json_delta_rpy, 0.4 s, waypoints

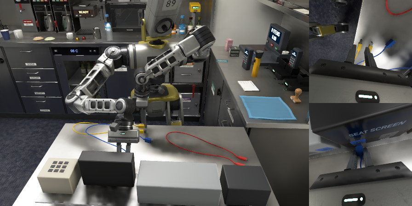R 562 -204 41, 56 -11 -82, -20 -98 0, 19. L 310 -104 60, 0 0 -100, 99 -16 0, 26. Base. Camera 1204 -165 676, -85 11 -52, 13 99 -1

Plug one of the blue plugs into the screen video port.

{"right": {"position": {"x": 13.0, "y": -2.5, "z": 0.7}, "rotation": {"roll": 0.1, "pitch": -0.1, "yaw": 0.1}, "grip": 0.00}, "base": {"forward": -0.1, "left": 0.1, "turn_left": 0.0}}
